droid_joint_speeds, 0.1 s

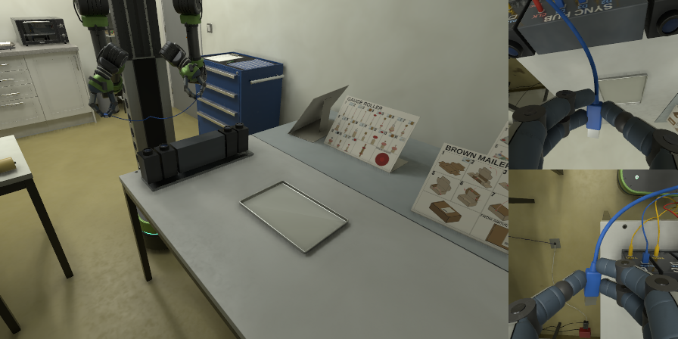R joints -1 -8 139 -49 -111 -124, 373 -307 1032, 5 -9 -100, -16 98 -9, 8, tips 0 -14 145, 12 11 146, -12 11 147. L joints -47 -13 139 -61 -110 -71, 405 90 1058, 62 -8 -78, 18 98 4, 7, tips 0 15 144, 12 -7 146, -12 -11 146. Torso joints 689. Base. Camera 1684 -465 1479, -70 49 -51, 56 83 3

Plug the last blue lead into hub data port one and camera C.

[-0.26, -0.24, -0.10, 0.12, 0.00, 0.51, 1.00, 0.000, 0.000, 0.000, 0.000, 0.000, 0.000, 0.000, 0.000, 0.000, 0.44, -0.23, -0.25, 0.71, -0.02, -0.02, 1.00, 0.000, 0.000, 0.000, 0.000, 0.000, 0.000, 0.000, 0.000, 0.000, 0.000, 0.000, 0.000, 0.00]
